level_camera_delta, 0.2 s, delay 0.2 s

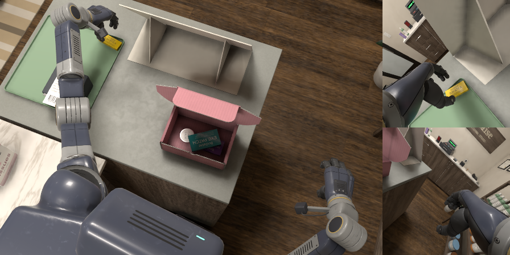R 382 1064 224, 5 97 24, 22 -24 94, 60, tips 15 9 124, 21 84 125, 4 84 125, -12 85 122, -27 87 109. L -290 1131 763, 0 100 0, -52 0 -85, 49, tips 15 -15 124, 24 -79 125, 6 -79 125, -10 -40 66, -22 -39 60. Base. Camera 2096, 0 94 34, 100 0 0

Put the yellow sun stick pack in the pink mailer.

R500500500t500501500i500500500m500500500r500501500 L492553501500501500501t500500500i500499500m500500500r500500500l500500500 B500500500
